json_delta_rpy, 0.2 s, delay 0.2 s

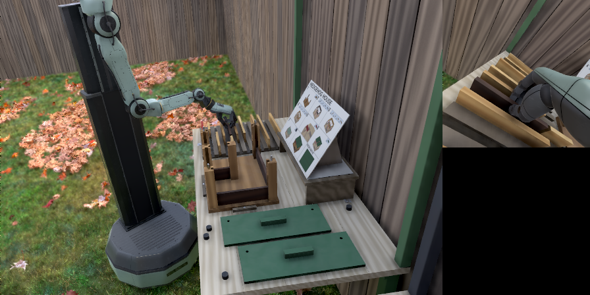R 170 537 50, 8 12 -99, 51 84 15, 6, tips 19 43 148, 30 68 150, 9 68 149, -13 49 75. Base. Camera 1602 -485 897, -72 48 -49, 60 80 -9

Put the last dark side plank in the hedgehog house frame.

{"arm": {"position": {"x": -0.2, "y": 0.1, "z": 19.5}, "grip": 0.00, "ring": {"ring_x": 0.0, "ring_y": 0.5, "ring_z": -1.0}}}
